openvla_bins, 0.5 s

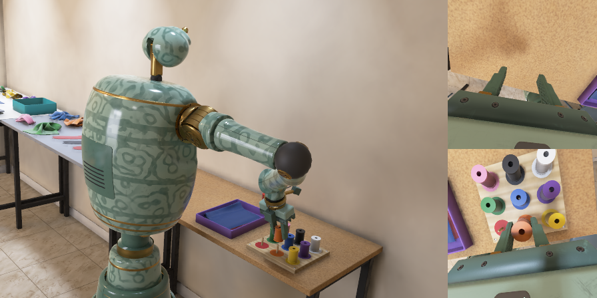R 186 279 1541, 16 85 49, 69 26 -67, 33. L -240 8 2043, -7 96 28, 76 23 -61, 60. Base. Camera 754, 8 -96 -28

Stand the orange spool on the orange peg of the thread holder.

127 133 126 128 128 128 64 128 128 128 128 128 128 139 128 128 128
